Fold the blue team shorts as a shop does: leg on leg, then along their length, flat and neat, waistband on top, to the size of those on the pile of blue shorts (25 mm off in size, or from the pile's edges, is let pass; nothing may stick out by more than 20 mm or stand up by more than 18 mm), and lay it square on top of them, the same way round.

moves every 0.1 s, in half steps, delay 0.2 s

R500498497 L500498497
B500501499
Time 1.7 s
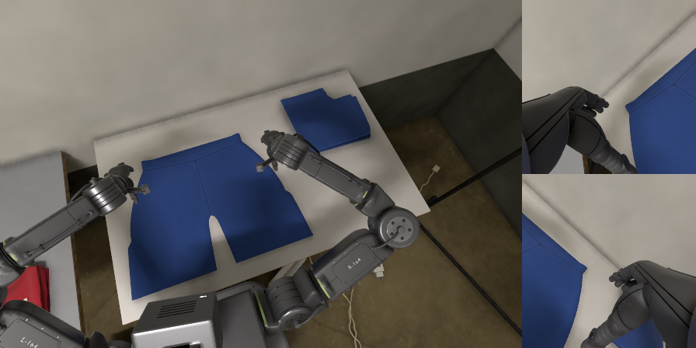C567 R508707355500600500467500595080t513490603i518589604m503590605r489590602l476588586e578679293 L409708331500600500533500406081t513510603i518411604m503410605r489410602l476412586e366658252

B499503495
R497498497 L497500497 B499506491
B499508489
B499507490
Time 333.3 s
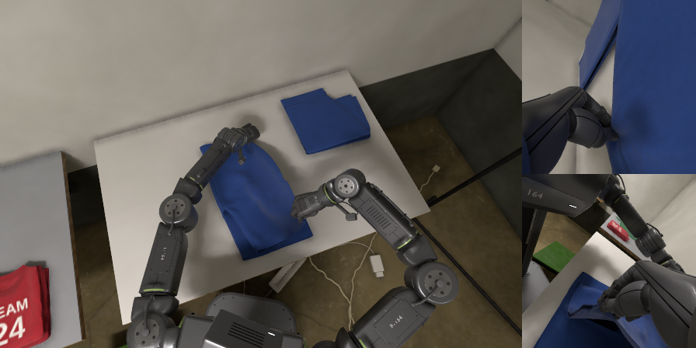C567 R531726310489599490403487478000t511538605i518542605m503543606r489539603l476540592e600691262 L491764400483593532416503446000t510465604i518459605m502459607r489462602l476460592e442716311

R457466477 L472448484
R453464475 L465444483
R450462472500500500500 L460442482501500501500
R448462472 L454442482t504474488i496514493m500510494
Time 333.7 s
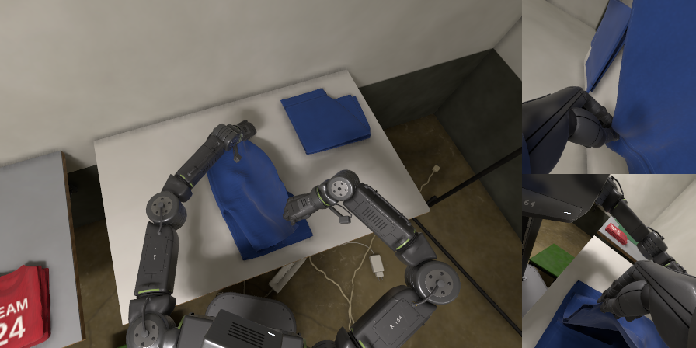C567 R524721307488599490403486478000t511538605i518542605m503543606r489539603l476540592e598688262 L487756399483593532416503446000t511466605i520460605m504459607r489462602l476460592e433712311

R449460473 L453444481t505470484i495516492m500512493
R449462473500500497500e475468512 L450444480499500501500t504474488i496514493m500510494
R447464475 L449448479500500503500t506470485i497518491m503511494
R447466475 L447450478500502503500t507466481i496520489m502512493e454474488
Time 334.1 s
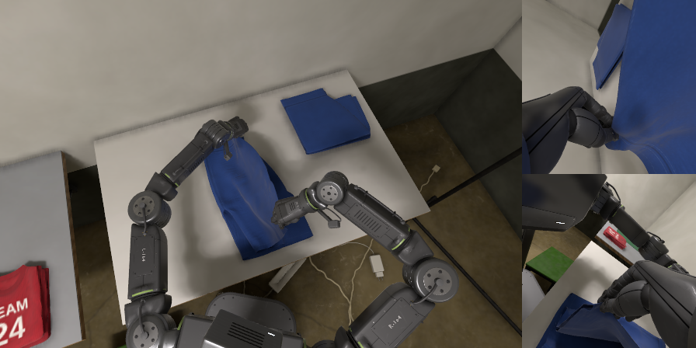C567 R515715302488599490403486478000t511538605i518542605m503543606r489539603l476540592e596684264 L480746396483593533416503446000t510465605i518459605m501459606r489462602l476460592e423708310

R445468475e472472514 L447452478t506471485i497517491m499512493
R445470475501500499500 L446456479500502503500t507467481i496520489m501513492e457478485
R445470475500500497500 L444456477500502503500t508465478i496522488m501511493
R445474475500500497500 L442462477t506471484i497519490m501509494
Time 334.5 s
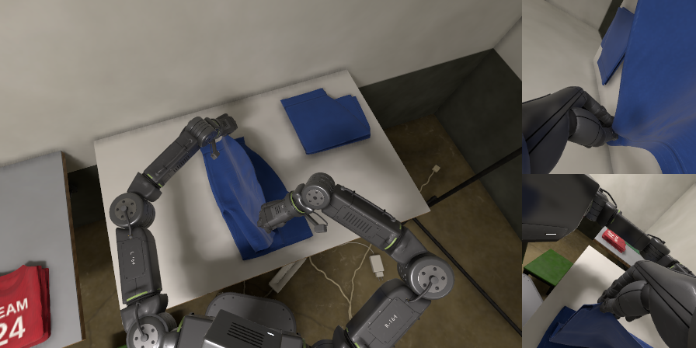C567 R506709298489599490403488478000t511538605i518542605m503543606r489539603l476540592e591678266 L470737392482593533415502447000t510463604i519459605m503461606r489462602l476460592e413703308

R443472476500500497500e465486527 L440460476500502503500t505477489i497516493m501508496
R440476476e463488528 L440464476500504503500t506473485i497518491m501509495
R440478476501500499500e462492529 L440470476t506477488i497516492m501508495
R442482474501500499500e460496528 L442476477t506472485i497518491m501510494
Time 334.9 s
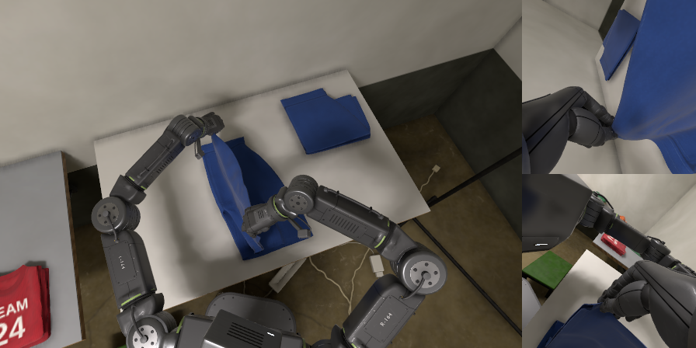C567 R496704294492599490403490478000t511538605i518542605m503543606r489539603l476540592e584673269 L460730389481592533415501448000t510463604i518458605m503461606r489462602l476460592e404700304

R443484476e459494523 L446478479501502501500t506476488i497516492m502508495
R447488478501500499500 L451480479t505479490i497515493m502507496
R453490481 L457484482501502501500
R460492482 L463488483
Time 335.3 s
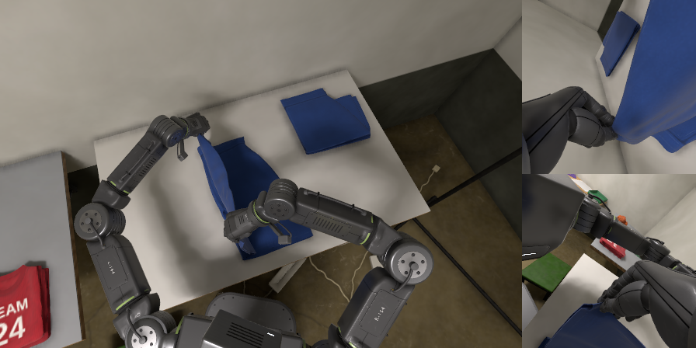C567 R485700290493599491403491478000t511538605i518542605m503543606r489538603l476540592e577671274 L449725385480592534414500450000t510463604i519458605m503461606r489462602l476460592e396698299

R467494484500500500500 L468492486501502501500
R474496486 L475494487
R478496488 L481494491
R483496491 L488496492
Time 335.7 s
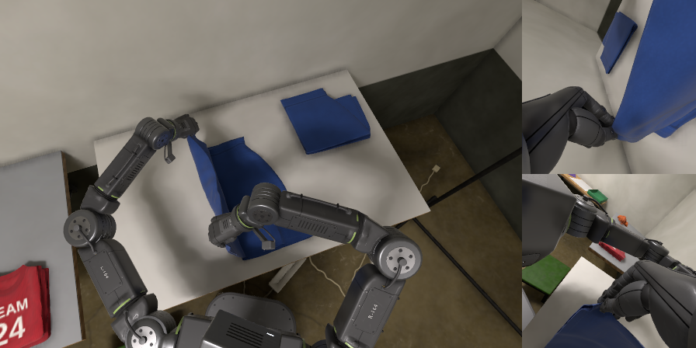C567 R477699287494599491403492478000t511538605i518542605m503543606r489538603l476540592e571669276 L442723382480592535413500451000t510463604i518458605m503461606r489462602l476460592e391699296

L492496494
R497498497
hold
R502500496
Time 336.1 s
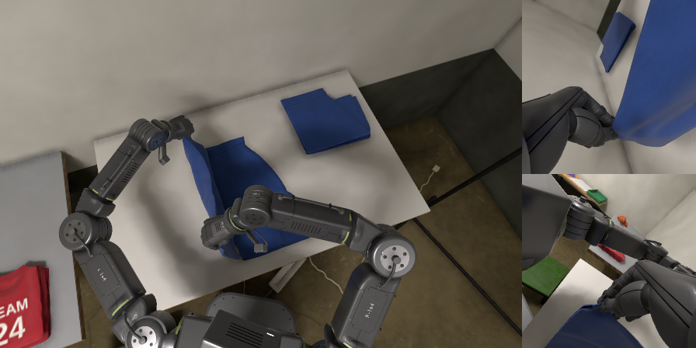C567 R473698286494599491403492478000t511538605i518542605m503543606r489538603l476540592e568668276 L438722381480591535413500451000t510463604i518458605m503461606r489462602l476460592e389699294

hold
hold
hold
hold
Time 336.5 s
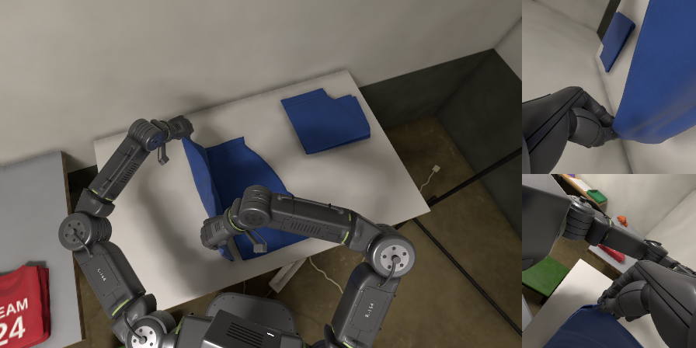C567 R473699286494599491403492478000t511538605i518542605m503543606r489538603l476540592e568668276 L438722381480591535413500451000t510463604i518458605m503461606r489462602l476460592e389699294

R503498497 L504498499
L506498500
hold
hold
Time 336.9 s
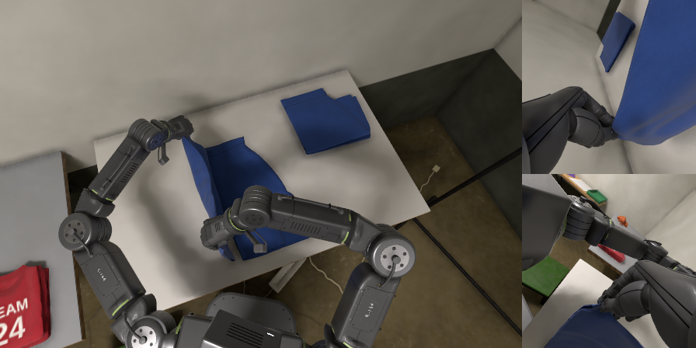C567 R473699286494599491403492478000t511538605i518542605m503543606r489538603l476540592e568668276 L438722381480591535413500451000t510463604i518458605m503461606r489462602l476460592e389699294

Rm502486492
hold
hold
hold
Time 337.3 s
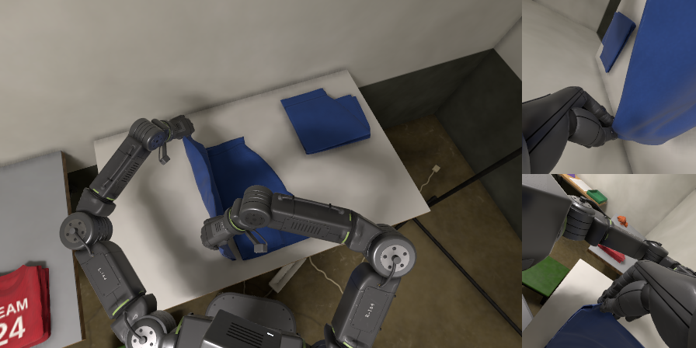C567 R473699286494599491403492478000t511538605i518542605m503543606r489538603l476540592e568668276 L439722381480591535413500451000t510463604i518458605m503461606r489462602l476460592e389699295

hold
hold
hold
hold
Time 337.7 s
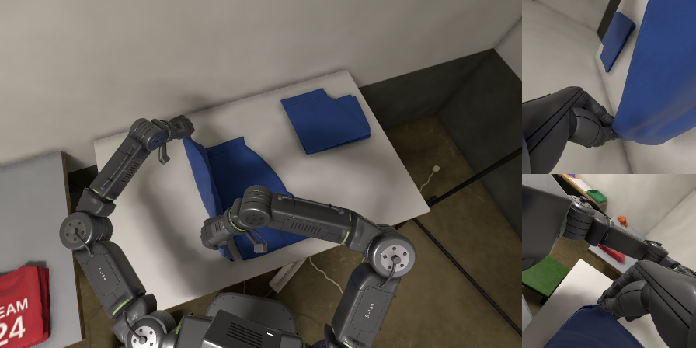C567 R473699286494599491403492478000t511538605i518542605m503543606r489538603l476540592e568668276 L439722381480591535413500451000t510463604i518458605m503461606r489462602l476460592e389699294

hold
hold
hold
hold
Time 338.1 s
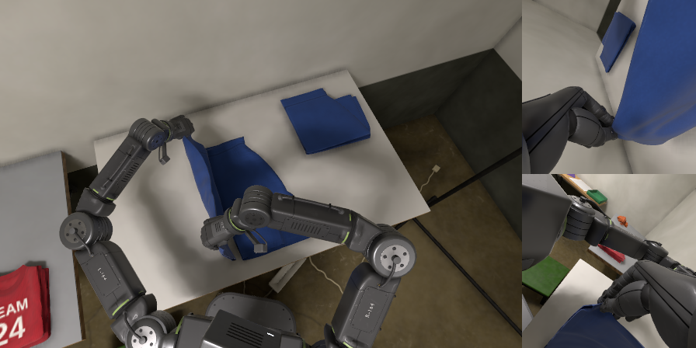C567 R473699286494599491403492478000t511538605i518542605m503543606r489538603l476540592e568668276 L439722381480591535413500451000t510463604i518458605m503461606r489462602l476460592e389699294

hold
hold
R504500496501500499500 L503498497
R506502497 L504500499
R510506499 L507502499
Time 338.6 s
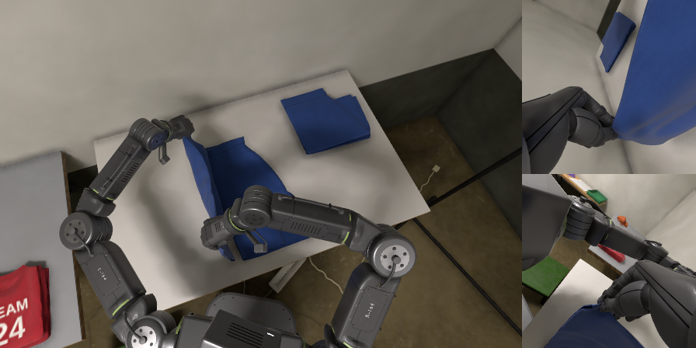C567 R473699286494599491403492478000t511538605i518542605m503543606r489538603l476540592e568668276 L439722381480591535413500451000t510463604i518458605m503461606r489462602l476460592e389699294

R514510501t509543469 L511506501500500503500
R520516504499500501500 L514508501500498503500
R524520505498500504500 L518510502500498503500
R531524507e530522497 L522514504500496503500
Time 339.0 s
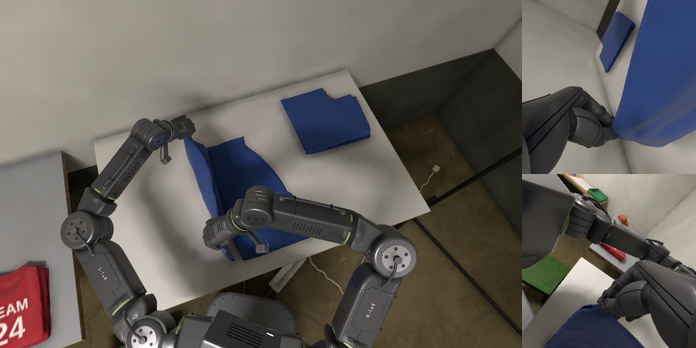C567 R475700286495600492403493477000t511538605i518542605m503543606r489538603l476540592e570669276 L440724382479591535413499451000t510463604i518458605m503461606r489462602l476460592e390699295

R538528509500500506500e536524495 L528518507
R548532511500500506500 L534520507498496504500
R554536515498500507500 L539522510498496504500
R560540516 L542524511500496506500
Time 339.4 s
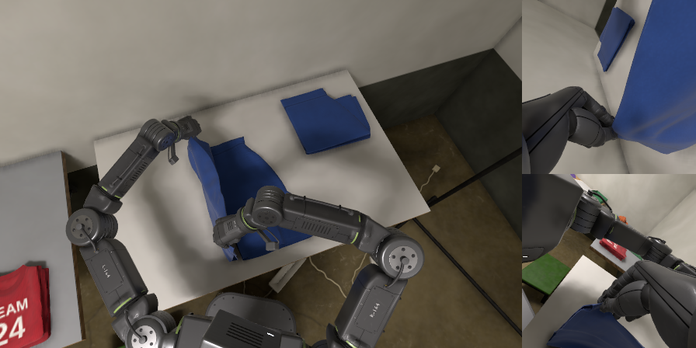C567 R480705288492599491403490477000t511538605i518542605m503543606r489538603l476540592e574672276 L444726383477591534414498449000t510463604i518458605m503461606r489462602l476460592e392699297

R561540517498498507500 L542524511500496506500
R557540516 L538524509498496504500
R554538515498500507500e541540482 L535524509498496504500
R550540514498500507500 L534524507498496504500
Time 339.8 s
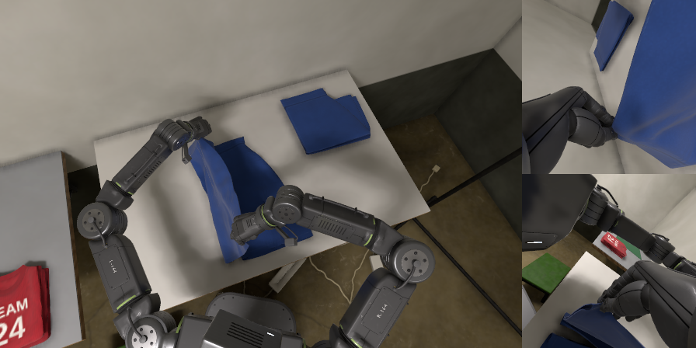C567 R491712292488599490404486477000t511538605i518542605m503543606r489538603l476540592e583680274 L451731385473591533415494447000t510463604i518458605m503461606r489462602l476460592e398700301

R549540512 L531522507501496504500
R546540512500498506500 L531522507501496504500
R546538512500498506500 L531524507498496504500
R543538512498500507500 L529526506498496504500
